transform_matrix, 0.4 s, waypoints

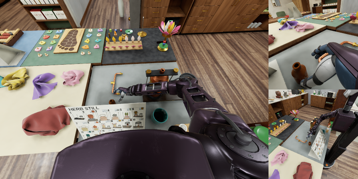R 400 105 93, -37 64 -68, 87 50 -1, 66, tips 12 0 104, 20 78 105, 5 78 105, -8 34 55, -18 34 49. Base. Camera 116 -6 715, 47 -3 -88, -7 -100 0
matrix: -0.334 0.866 -0.371 0.400 0.588 0.499 0.636 0.105 0.736 -0.006 -0.677 0.093; gripper: 0.066; thumb: 0.012 0.000 0.104; index: 0.020 0.078 0.105; middle: 0.005 0.078 0.105; ring: -0.008 0.034 0.055; little: -0.018 0.034 0.049
base: 0.000 0.000 0.000

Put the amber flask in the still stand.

matrix: -0.327 0.871 -0.366 0.378 0.584 0.491 0.647 0.151 0.743 -0.002 -0.670 0.038; index: 0.020 0.079 0.105
